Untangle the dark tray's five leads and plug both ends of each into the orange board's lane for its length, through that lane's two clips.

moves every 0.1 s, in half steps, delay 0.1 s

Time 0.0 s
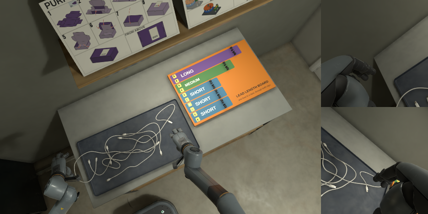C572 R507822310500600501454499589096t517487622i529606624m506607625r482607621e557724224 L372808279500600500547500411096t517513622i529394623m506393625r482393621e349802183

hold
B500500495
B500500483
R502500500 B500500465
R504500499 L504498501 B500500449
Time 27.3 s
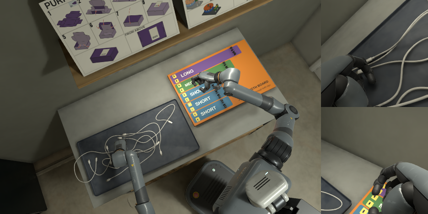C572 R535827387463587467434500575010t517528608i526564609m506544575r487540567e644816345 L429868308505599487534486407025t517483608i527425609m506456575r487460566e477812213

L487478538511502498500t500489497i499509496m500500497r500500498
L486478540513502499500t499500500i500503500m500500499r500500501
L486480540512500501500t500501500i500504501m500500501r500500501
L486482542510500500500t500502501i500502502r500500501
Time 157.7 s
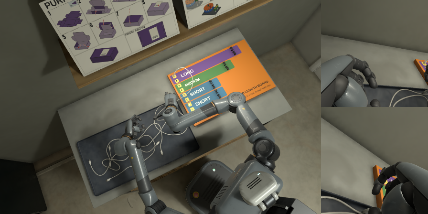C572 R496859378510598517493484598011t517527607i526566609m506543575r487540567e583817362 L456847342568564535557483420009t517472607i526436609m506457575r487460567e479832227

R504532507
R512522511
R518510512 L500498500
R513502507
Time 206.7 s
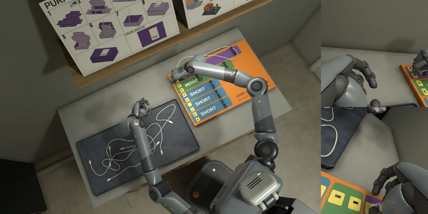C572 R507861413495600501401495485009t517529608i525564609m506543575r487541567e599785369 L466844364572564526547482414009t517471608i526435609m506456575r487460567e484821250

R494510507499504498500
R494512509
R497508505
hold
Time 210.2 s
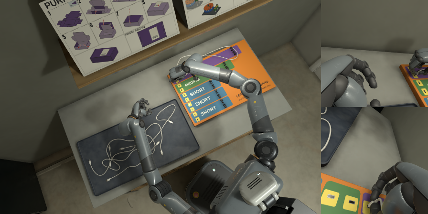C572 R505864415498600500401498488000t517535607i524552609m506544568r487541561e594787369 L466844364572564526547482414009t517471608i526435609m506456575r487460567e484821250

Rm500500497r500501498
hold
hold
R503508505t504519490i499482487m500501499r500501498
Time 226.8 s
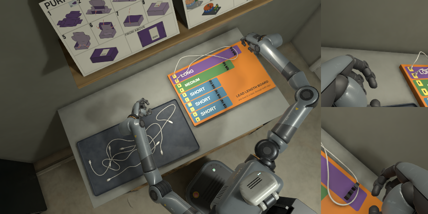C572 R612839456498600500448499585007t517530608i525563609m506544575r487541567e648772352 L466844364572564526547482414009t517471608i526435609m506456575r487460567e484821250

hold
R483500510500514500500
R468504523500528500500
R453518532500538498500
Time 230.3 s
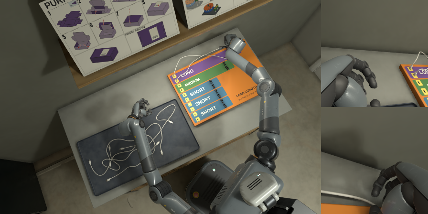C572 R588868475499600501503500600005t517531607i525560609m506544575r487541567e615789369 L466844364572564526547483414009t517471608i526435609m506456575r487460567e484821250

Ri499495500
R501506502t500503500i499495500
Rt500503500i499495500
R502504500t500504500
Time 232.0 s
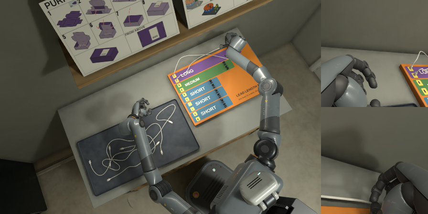C572 R589864475499600500503500600000t517537608i524550609m506544570r487541562e617787369 L466844364572564526547482414009t517471608i526435609m506456575r487460567e484821250

Rm500500497r500500497
Rm500500497
Rm500500497r500501498
R500494500502498500500r500501498
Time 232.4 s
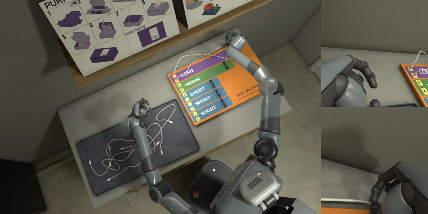C572 R589862475499600499503501600000t517537608i524550609m506544566r487541559e617786369 L466844364572564526547482414009t517471608i526435609m506456575r487460567e484821250

R500474500505492503500m500501498
R500450498511482505500r500501499
R495432497515476506500
R489422493515472506500
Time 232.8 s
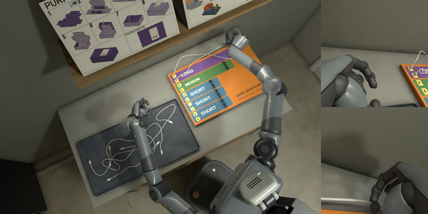C572 R589856475497600504496496600000t517537608i524550609m506545564r487542557e622783367 L466844364572564526547482414009t517471608i526435609m506456575r487460567e484821250

R483420494516470504500
R479422495516470504500
R477424494516470504500
R479426495514472501500
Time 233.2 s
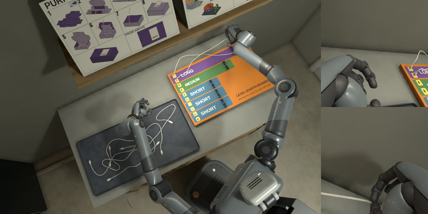C572 R586841475493599514477485596000t517537608i524550609m506545563r486543557e631777363 L466844364572564526547482414009t517471608i526435609m506456575r487460567e484821250

R482438496512478503500
R488454497510484502500
R492476498504490501500
hold
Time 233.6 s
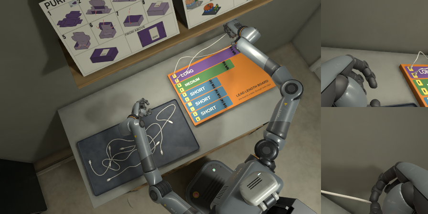C572 R581826474488597523459474588000t517537608i524550609m506545563r486543557e635774361 L466844364572564526547482414009t517471608i526435609m506456575r487460567e484821250

R500500500
hold
hold
hold
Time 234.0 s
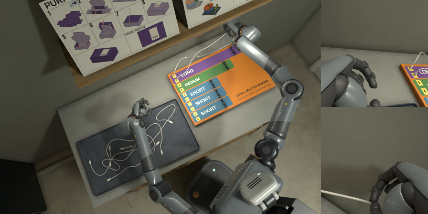C572 R581825474488597523458474587000t517537608i524549609m506545563r486543557e635774361 L466844364572564526547482414009t517471608i526435609m506456575r487460567e484821250

hold
hold
hold
R514514483505488497500
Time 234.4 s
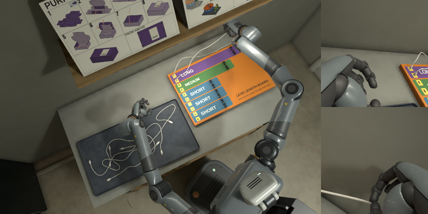C572 R581825474488597523458474587000t517537608i524549609m506545563r486543557e635774361 L466844364572564526547482414009t517471608i526435609m506456575r487460567e484821250

R527530463507474496500
R537538455510468494500
R537540455510466494500
R532546458506468493500
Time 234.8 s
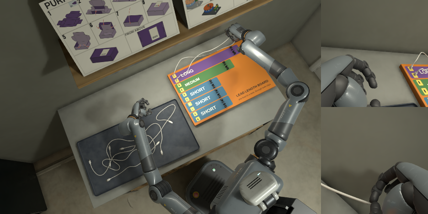C572 R586830468487596526444471578000t517537608i524549609m506545563r486543557e642773357 L466844364572564526547482414009t517471608i526435609m506456575r487460567e484821250

R528550461501474494500
R522552468496482493500
R521552474492488492500
R516556477489492493500
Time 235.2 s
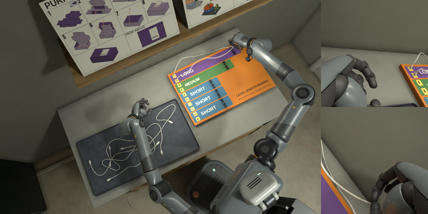C572 R592841460487596526429473565000t517537608i524549609m506545563r486543557e646773355 L466844364572564526547482414009t517471608i526435609m506456575r487460567e484821250

R515556481491494494500
R514550483491494494500
R510540486491494494500
R506524491
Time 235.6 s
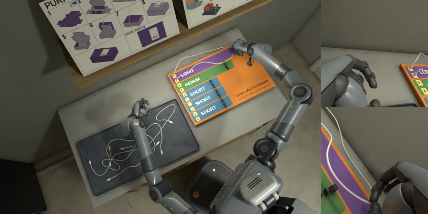C572 R596853455490598518425481563000t517537608i524549609m506545563r486543557e644774356 L466844364572564526547482414009t517471608i526435609m506456575r487460567e484821250

hold
hold
hold
hold
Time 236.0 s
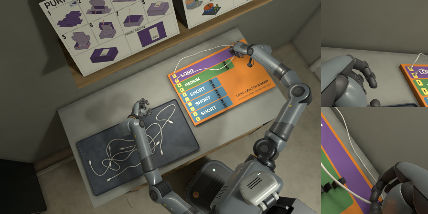C572 R596856454492598516423484562000t517537608i524549609m506545563r486543557e643775357 L466844364572564526547482414009t517471608i526435609m506456575r487460567e484821250

hold
hold
hold
R499502504499512498500
R498504508497524495500
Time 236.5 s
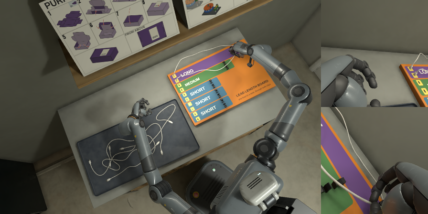C572 R597856454492598516424484563000t517537608i524549609m506545563r486543557e643775357 L466844364572564526547482414009t517471608i526435609m506456575r487460567e484821250

R495504511497530493500
R495504511497534493500
R493504513496536493500
R493506513496540491500e483500510
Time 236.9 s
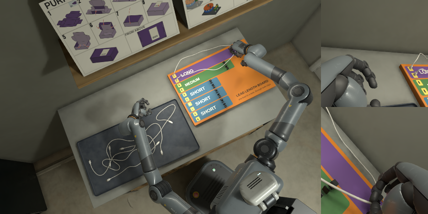C572 R596857456501599513440490579000t517537608i524549609m506545563r486543557e644775357 L466844364572564526547482414009t517471608i526435609m506456575r487460567e484821250

R494506515496546491500
R492502517498548491500
R496508516498548489500
R497512514496546491500
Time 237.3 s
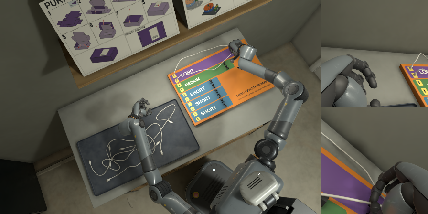C572 R595858459511599507469496595000t517537608i524549609m506545563r486543557e639776360 L466844364572564526547482414009t517471608i526435609m506456575r487460567e484821250

R498516508496542493500
R497514503497532493500
R500510500499520494500
R500504498499510498500
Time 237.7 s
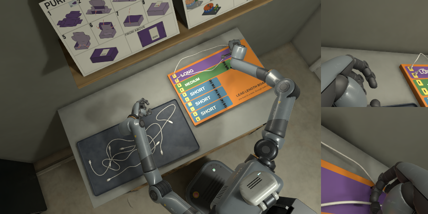C572 R595861461517599501495500600000t517537608i524549609m506545563r486543557e632778364 L466844364572564526547482414009t517471608i526435609m506456575r487460567e484821250

hold
R500500500
hold
R498502500
R493510494
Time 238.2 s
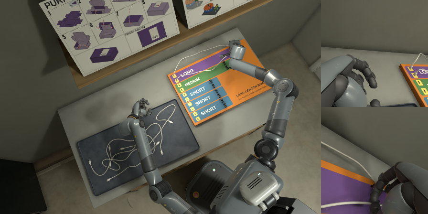C572 R595862460518598499499501600000t517537608i524549609m506545563r486543557e630779364 L466844364572564526547482414009t517471608i526435609m506456575r487460567e484821250

R492518492
R493522494
R498520500
R499512504
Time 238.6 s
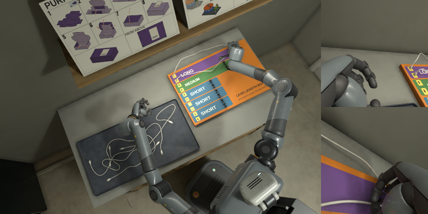C572 R593865459518598499499501600000t517537608i524549609m506545563r486543557e629780365 L466844364572564526547482414009t517471608i526435609m506456575r487460567e484821250

R496506507
R497504503
R500504500
R503506495
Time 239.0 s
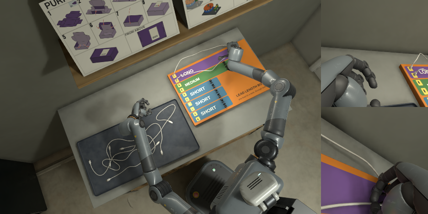C572 R593867460518598500499501600000t517537608i524549609m506545563r486543557e628781365 L466844364572564526547482414009t517471608i526435609m506456575r487460567e484821250

R504506491
R504506491
R504506491
R507506489
